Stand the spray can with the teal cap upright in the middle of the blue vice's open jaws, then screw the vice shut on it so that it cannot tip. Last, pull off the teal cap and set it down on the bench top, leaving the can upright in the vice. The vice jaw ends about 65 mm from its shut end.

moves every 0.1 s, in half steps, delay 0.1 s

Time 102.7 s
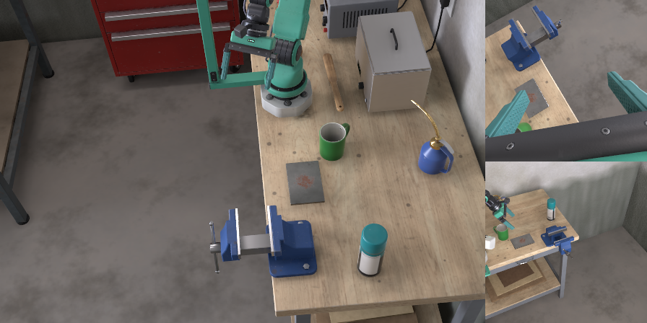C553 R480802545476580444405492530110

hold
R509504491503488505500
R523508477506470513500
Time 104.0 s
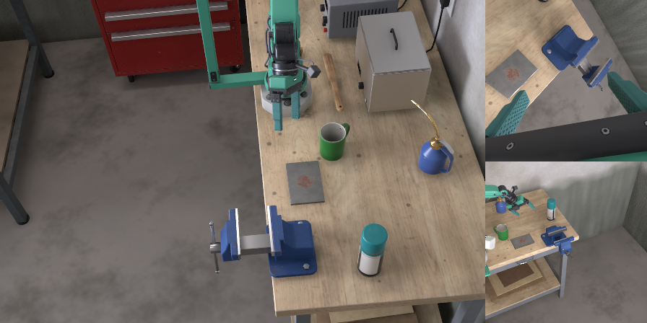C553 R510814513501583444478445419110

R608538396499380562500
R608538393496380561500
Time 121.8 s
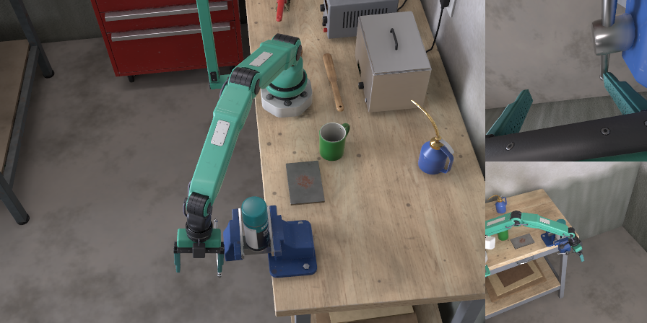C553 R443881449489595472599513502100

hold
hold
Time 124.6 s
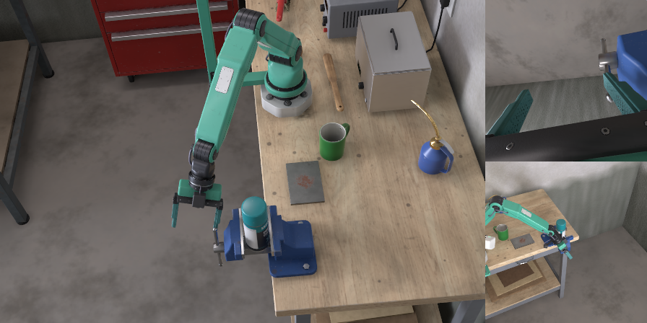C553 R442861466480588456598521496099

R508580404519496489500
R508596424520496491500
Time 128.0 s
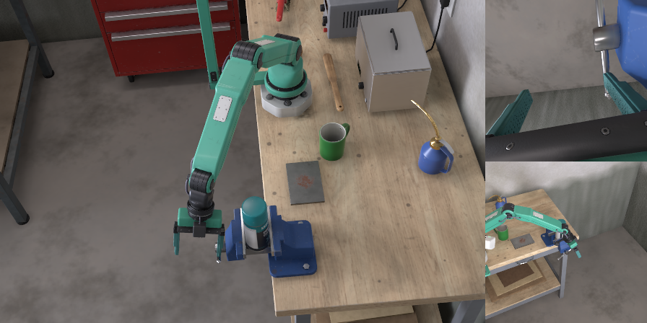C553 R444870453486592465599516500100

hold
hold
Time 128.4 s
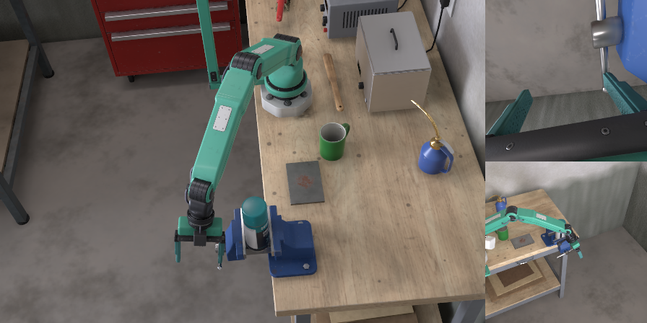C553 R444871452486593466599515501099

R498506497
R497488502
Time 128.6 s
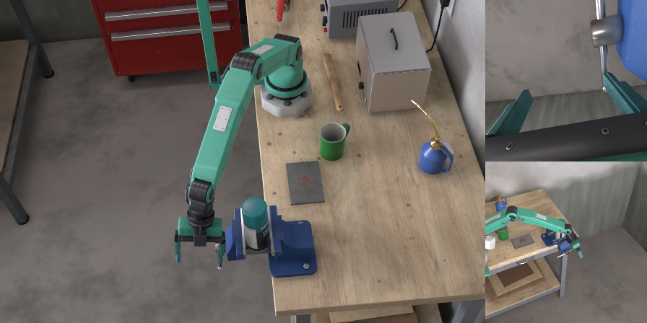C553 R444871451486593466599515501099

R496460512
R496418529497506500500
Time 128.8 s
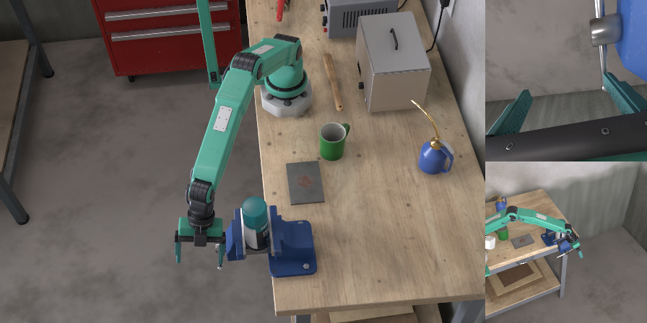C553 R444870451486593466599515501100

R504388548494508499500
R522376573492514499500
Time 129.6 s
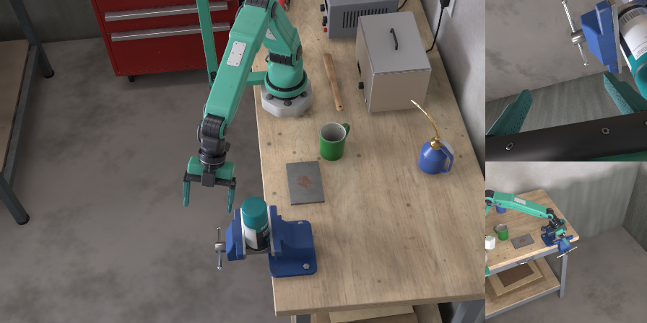C553 R457835476483588456598510482100

R642450508492500486497
R634484475496496488500
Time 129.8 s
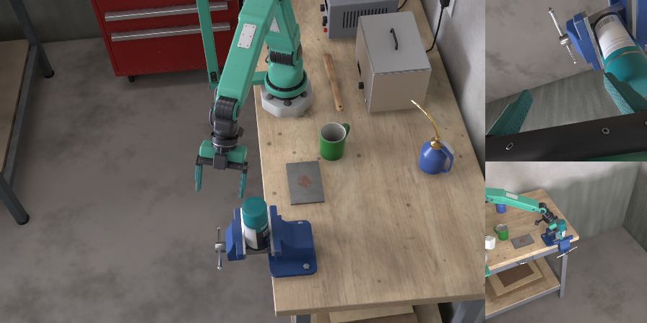C553 R467829479485587453598506480100

R609516451498494490494
R570544436
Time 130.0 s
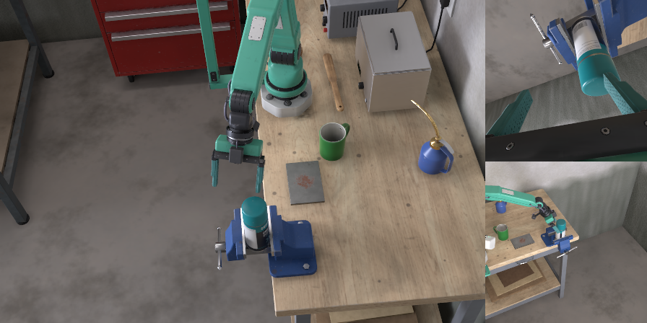C553 R477827477489587452598502481094

R535558434
R512560440
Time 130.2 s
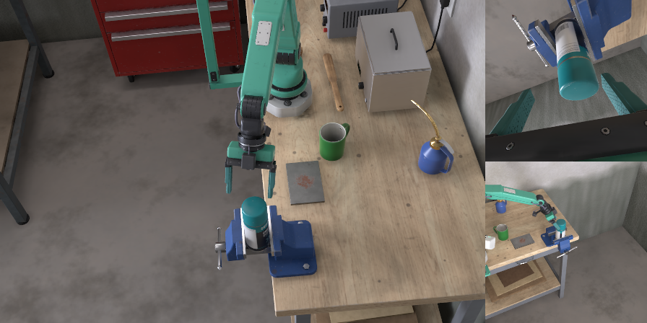C553 R482831472491587451598501482094

R500552451
R500536468
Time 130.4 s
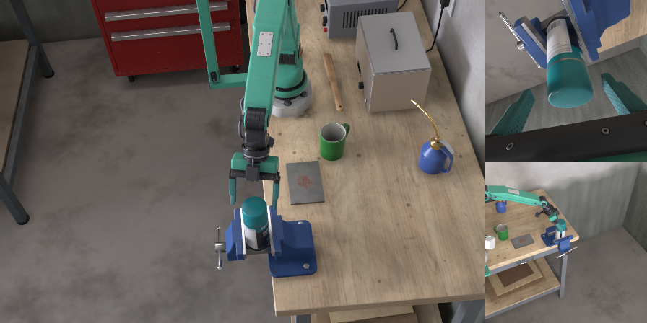C553 R483836467491587452599500483094

R499520481500500500460
R500510493500500500460
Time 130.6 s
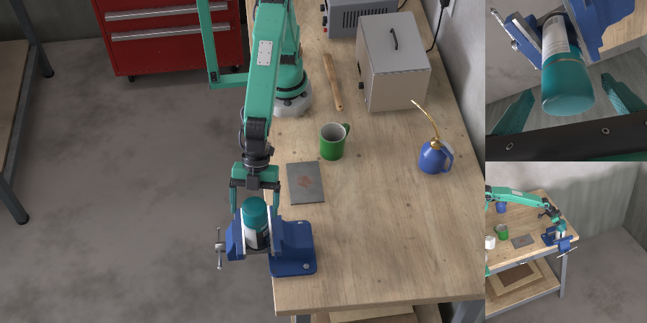C553 R483839465492587451599500483094

R500504497500500500462
hold
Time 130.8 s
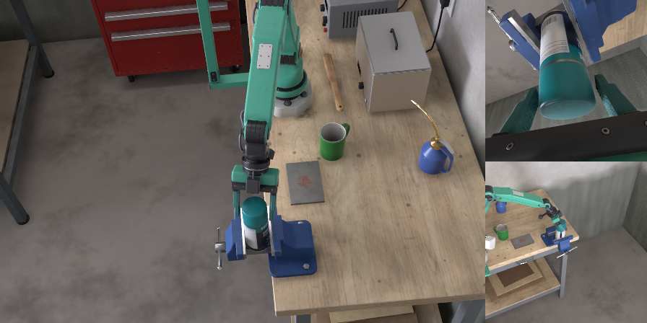C553 R483839464492587452599500483064

hold
hold
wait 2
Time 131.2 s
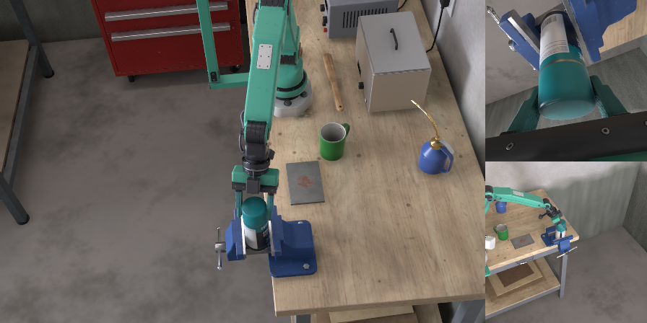C553 R483839464492587452599500483064

R499492498
R499484498
R500474500
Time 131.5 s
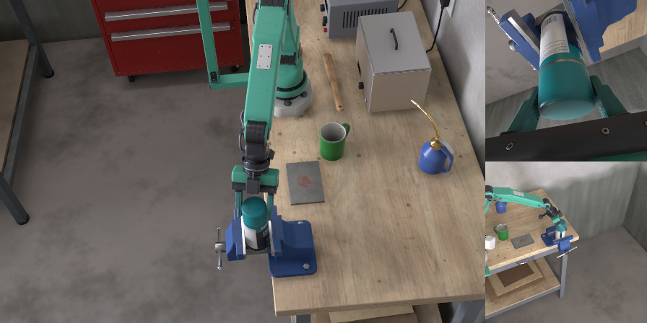C553 R483839464492587452598500483064

R500468500
R500458500
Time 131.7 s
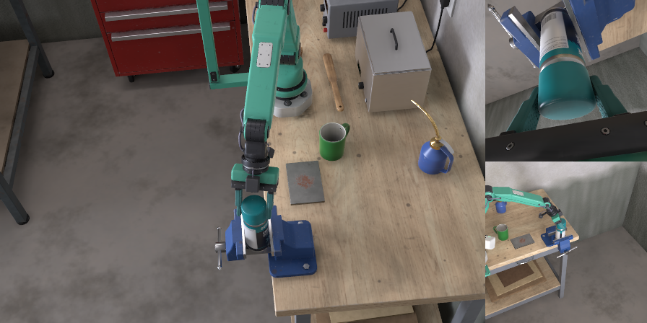C553 R483836464492587451599500483064

R500452500
R500450500
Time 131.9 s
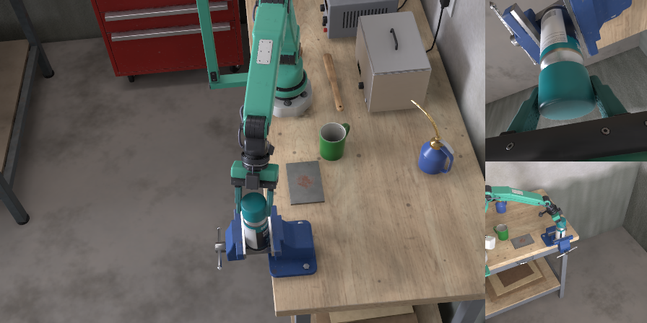C553 R483832464492587451599500483064

R500456500
R500468500
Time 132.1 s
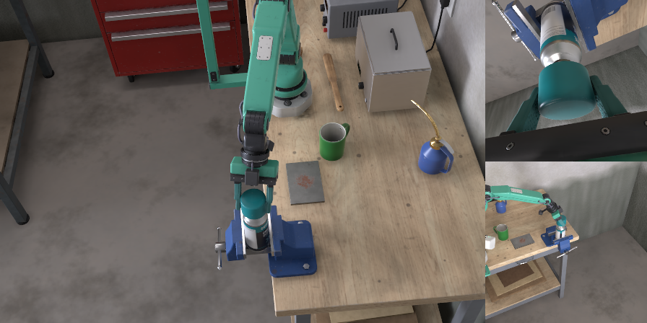C553 R483829464492587452599500483064

hold
hold
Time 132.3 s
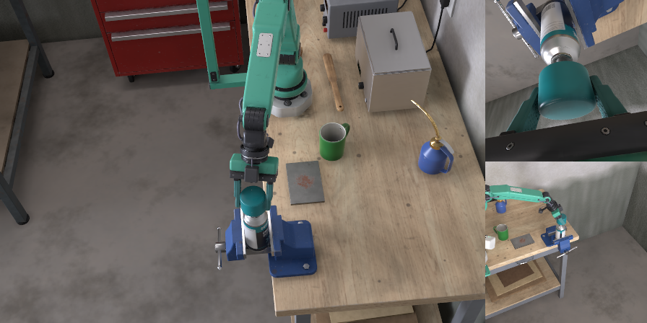C553 R483827464492587452599500483064

hold
hold
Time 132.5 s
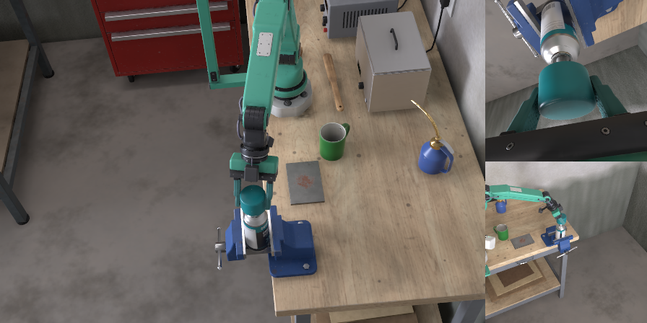C553 R483827464492587452599500483064

R523500506500496500500
R551498511500490500500
R593498518500482500500
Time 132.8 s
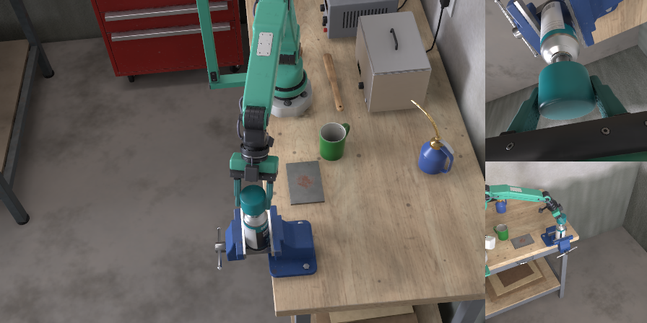C553 R484826465492587451599500484064

R625498525500476500500
R649506532500472500500
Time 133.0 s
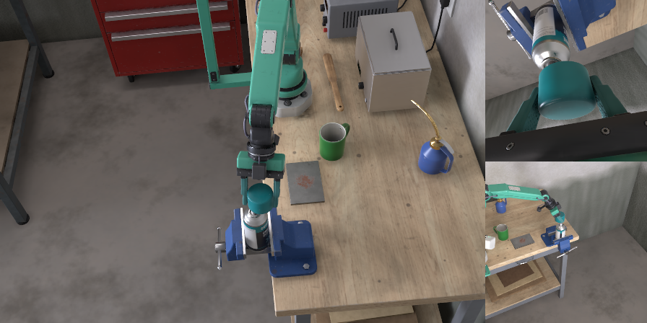C553 R492826466494587451599500489064

R661522534500468500500
R662550536500468500500
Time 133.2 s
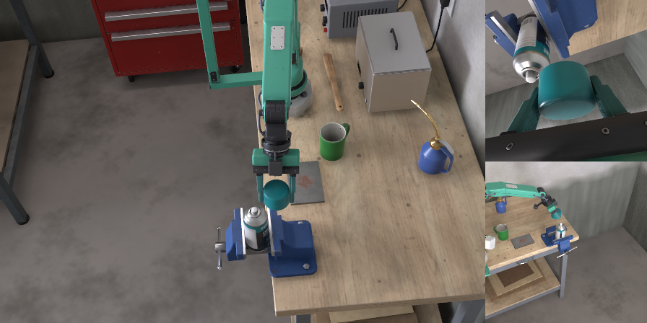C553 R503827469498587451600500497064

R659576535500468500500
R651602534500470500500
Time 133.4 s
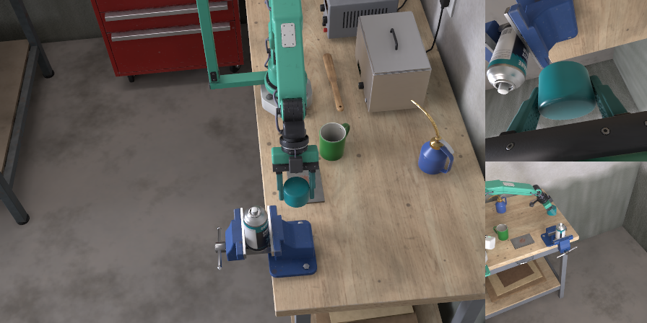C553 R516831471503587451600500506064

R642620532500472500500
R623636529500474500500
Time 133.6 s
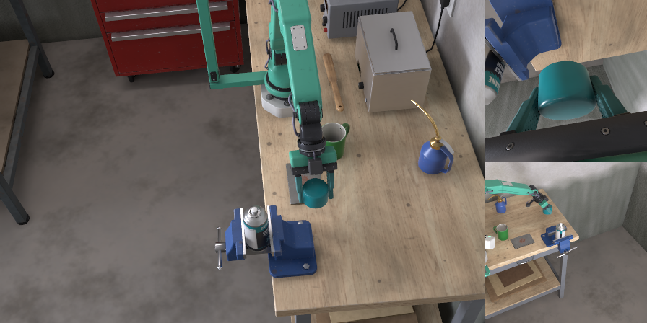C553 R528839474507587451599500515064

R603646526500478500500
R576656518500484500500
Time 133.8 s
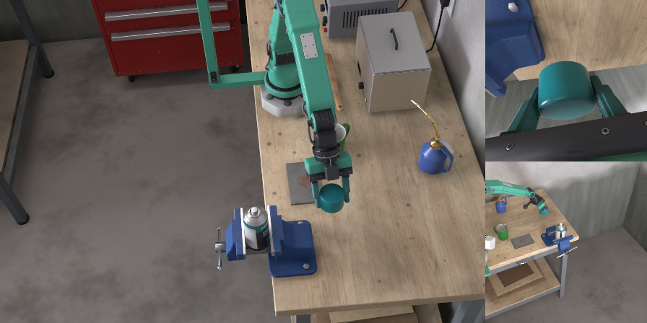C553 R537850476510587452598500522064

R551658513
R528644509
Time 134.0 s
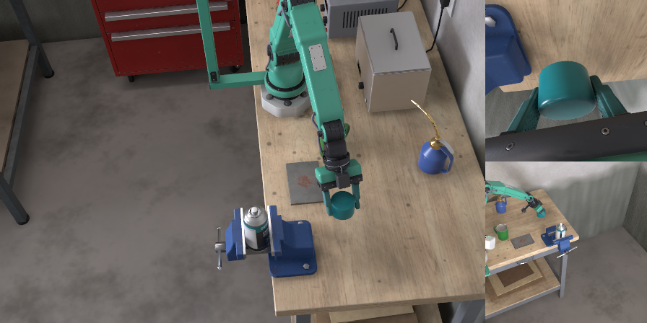C553 R543863478513587452597500526064

R513624505500498500500
R505598504
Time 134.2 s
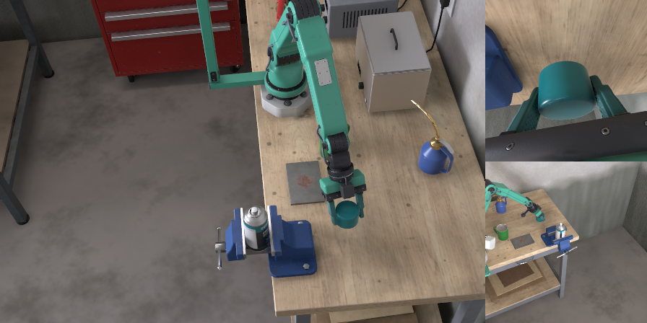C553 R545875478513587452596500527064

R501578502
R500552500
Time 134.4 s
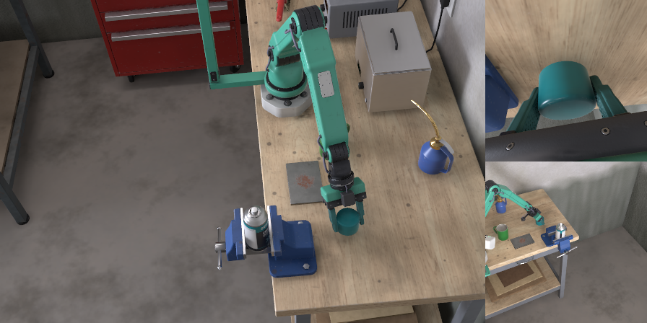C553 R546882478513587452596500527064

R500530500
R500514500
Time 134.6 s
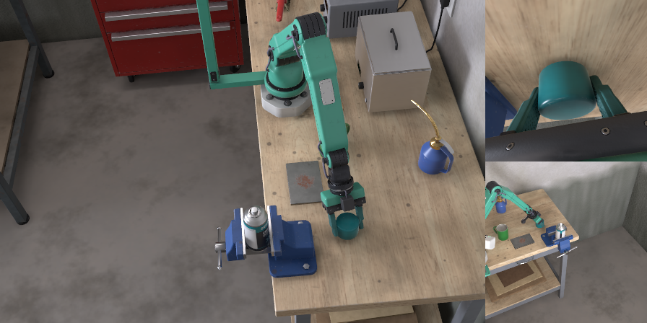C553 R546887478513587452596500527064

hold
hold
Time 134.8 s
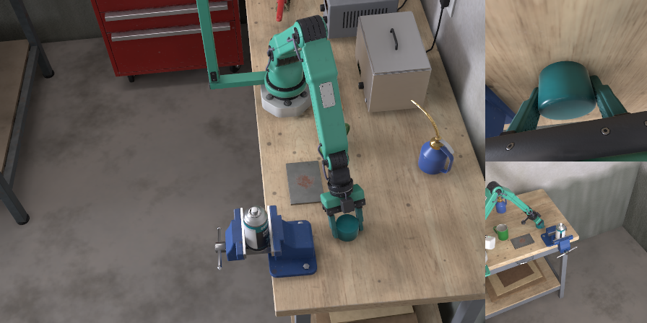C553 R546887478513587452596500527064

R500502500500500500526
hold
hold
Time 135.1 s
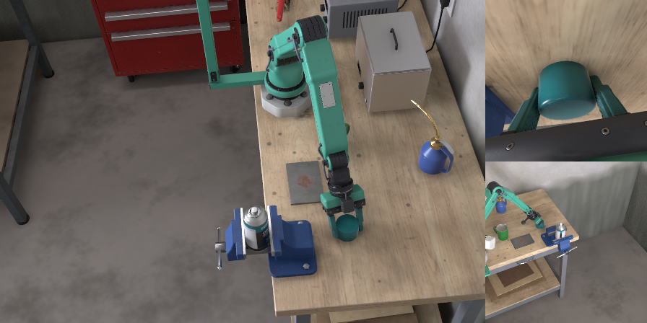C553 R546887478513587453596500527065

hold
hold
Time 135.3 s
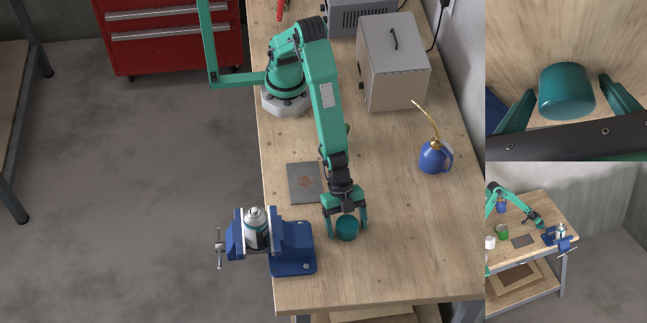C553 R546888478513587453596500527090

hold
R500498503
R499484508
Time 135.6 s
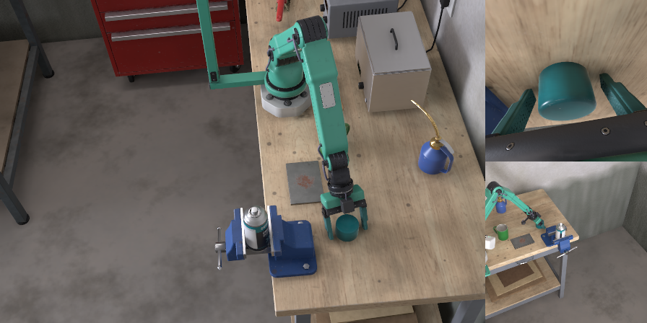C553 R546888478513587453596500527090

R494464516500500500505
R492434527
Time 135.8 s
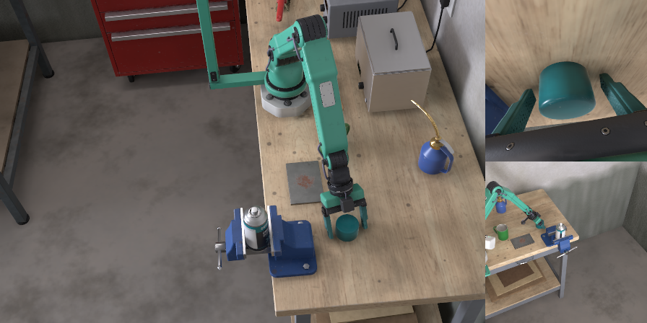C553 R546886479514587452596500527095

R489410540500500500503
R488392545
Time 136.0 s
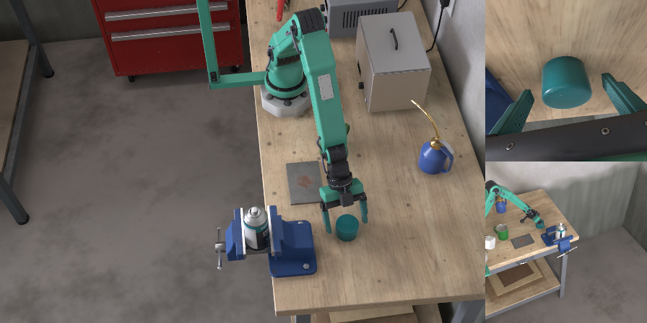C553 R545879482514587452596500527098

R487390548
R488404542
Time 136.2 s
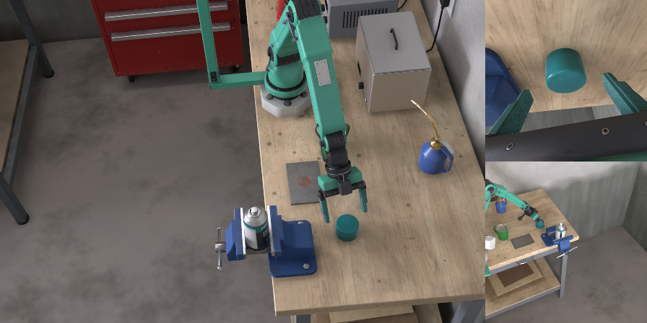C553 R544870486514587452596500527098

R490428534
R493456522
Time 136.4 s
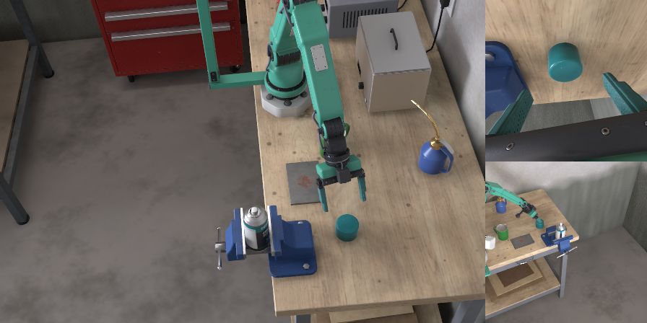C553 R543863489514587452596500527098

hold
R500492503
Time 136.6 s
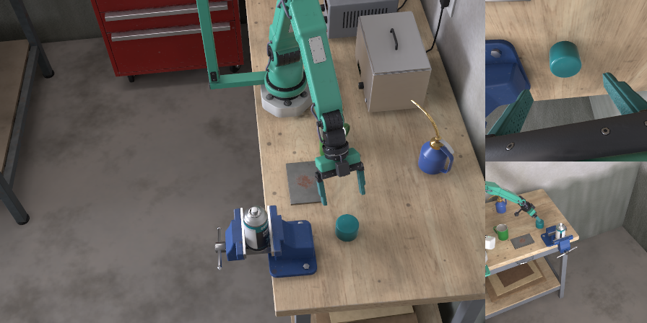C553 R542861490514587452596500527098

hold
R500498500
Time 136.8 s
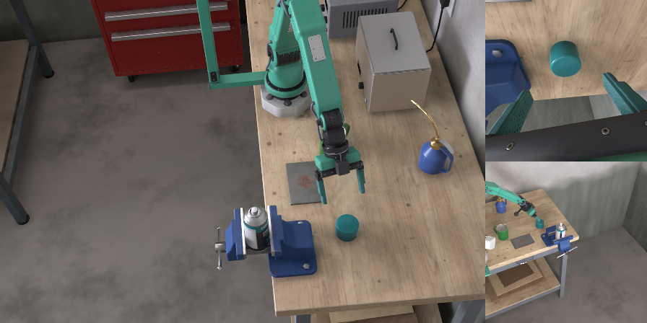C553 R542860491513587452596500527098

hold
hold
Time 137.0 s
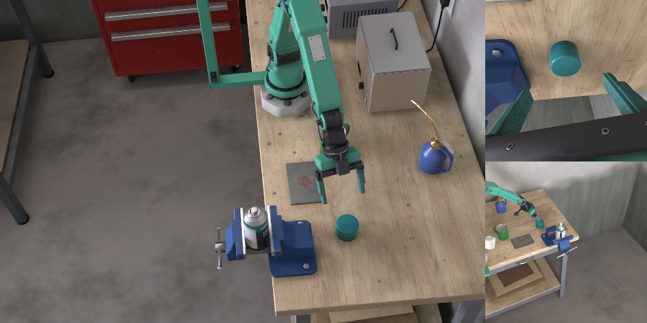C553 R542860491514587452596500527098

hold
hold
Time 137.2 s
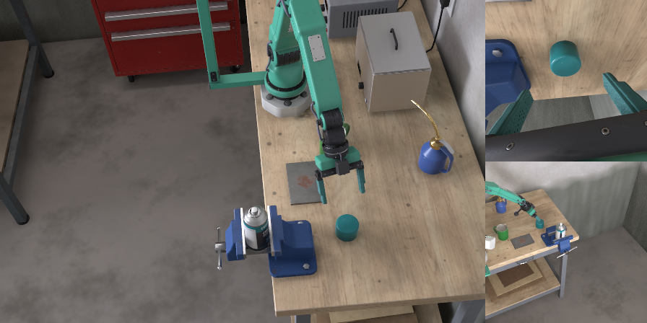C553 R542860491513587452596500527098

hold
hold
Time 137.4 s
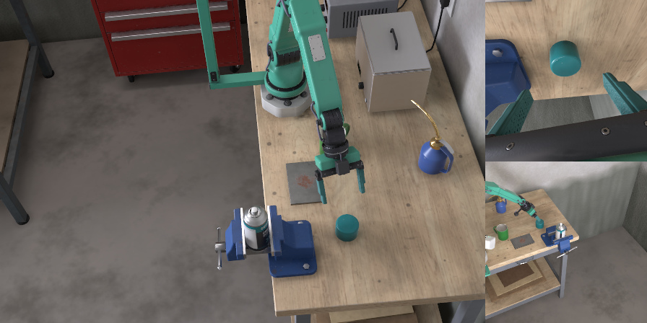C553 R542860491513587452596500527098

done
